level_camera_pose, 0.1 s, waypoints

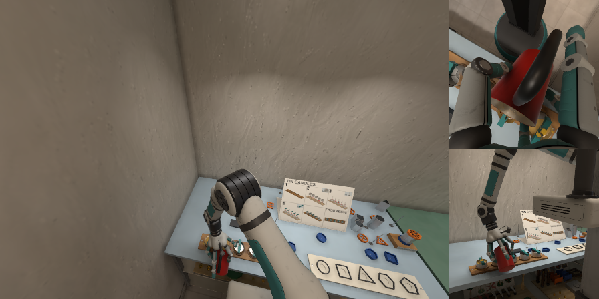R -14 920 304, 18 91 -39, -78 37 51, 77, tips 0 -46 146, 99 -33 140, 26 38 146, -27 39 146, -89 -29 145. Base. Camera 1854, 0 59 81, 100 0 0
R496730326518591461422537551077t500500500i500500500m500500500r500500500l500500500 B500500500

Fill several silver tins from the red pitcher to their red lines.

R505729324518590460422538550063t500526491i501500500m487481493r513479493
